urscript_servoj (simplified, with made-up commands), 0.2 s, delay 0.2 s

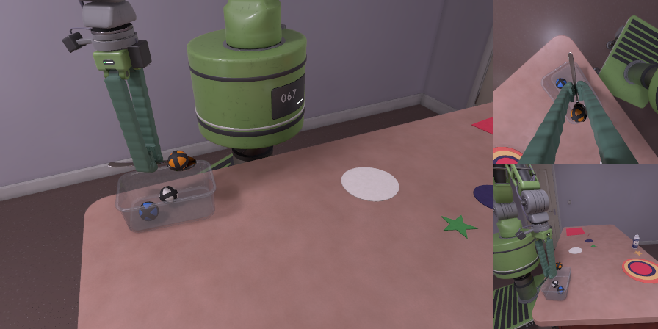R joints 73 29 117 1 35 -107, 211 -460 117, 0 1 -100, -55 84 1, 6. Torso joints 115. Camera 758 -718 480, -60 57 -57, 72 69 -6
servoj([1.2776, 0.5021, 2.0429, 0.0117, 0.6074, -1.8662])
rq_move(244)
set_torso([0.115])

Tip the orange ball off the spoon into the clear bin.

servoj([1.3282, 0.5379, 1.9774, 0.0002, 0.6268, -1.9368])
rq_move(255)
